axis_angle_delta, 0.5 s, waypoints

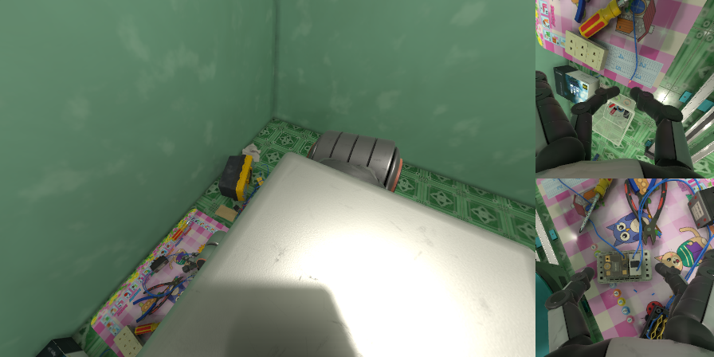R 402 -16 342, 24 57 -79, 92 -39 0, 90, tips 0 -55 145, 23 102 129, 0 52 147, -23 102 129. L 344 290 367, 39 -1 -92, -90 -22 -37, 14, tips 0 17 145, 23 -102 130, 0 -15 146, -23 -103 129. Base. Camera 87 -63 1207, 30 -51 -80, -86 -51 0

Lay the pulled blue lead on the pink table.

right position: -1.4 -3.1 6.0; rotation: 0.55 0.45 0.71 0.2; gripper: 8.8; thumb: 0.0 0.1 0.0; index: 0.0 0.0 0.0; middle: 0.0 0.0 0.0; ring: 0.0 0.0 0.0
left position: -0.8 0.1 3.0; rotation: -0.88 -0.22 -0.41 4.2; gripper: 1.3; thumb: 0.0 0.0 0.0; index: 0.0 0.0 0.0; middle: 0.0 0.0 0.0; ring: 0.0 0.0 0.0
base: 0.0 0.0 0.0
